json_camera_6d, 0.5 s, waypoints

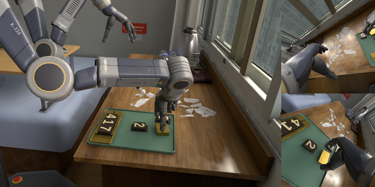R 68 89 760, -4 91 42, -4 -42 91, 77, tips 15 0 125, 24 93 126, 7 93 125, -10 41 65, -21 39 59. L -90 -223 931, -5 91 42, -99 3 -17, 96, tips 15 12 123, 21 -106 124, 4 -106 125, -13 -107 122, -28 -104 102. Camera 439, 5 -91 -41
{"right": {"position": [0.068, 0.089, 0.760], "rotation": [-0.999, -0.022, -0.050, -0.036, -0.417, 0.908], "gripper": 0.077, "thumb": [0.015, 0.000, 0.125], "index": [0.024, 0.093, 0.126], "middle": [0.007, 0.093, 0.125], "ring": [-0.010, 0.041, 0.065], "little": [-0.021, 0.039, 0.059]}, "left": {"position": [-0.090, -0.223, 0.931], "rotation": [0.166, 0.417, -0.894, -0.985, 0.026, -0.170], "gripper": 0.096, "thumb": [0.015, 0.012, 0.123], "index": [0.021, -0.106, 0.124], "middle": [0.004, -0.106, 0.125], "ring": [-0.013, -0.107, 0.122], "little": [-0.028, -0.104, 0.102]}}

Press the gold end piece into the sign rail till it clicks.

{"right": {"position": [0.070, 0.106, 0.765], "rotation": [-0.999, -0.021, -0.049, -0.036, -0.417, 0.908], "gripper": 0.069, "thumb": [0.015, 0.004, 0.125], "index": [0.024, 0.088, 0.126], "middle": [0.007, 0.088, 0.125], "ring": [-0.010, 0.041, 0.066], "little": [-0.021, 0.039, 0.059]}, "left": {"position": [-0.090, -0.223, 0.931], "rotation": [0.166, 0.416, -0.894, -0.985, 0.027, -0.170], "gripper": 0.096, "thumb": [0.015, 0.012, 0.123], "index": [0.021, -0.106, 0.124], "middle": [0.004, -0.106, 0.125], "ring": [-0.013, -0.107, 0.122], "little": [-0.028, -0.104, 0.102]}}
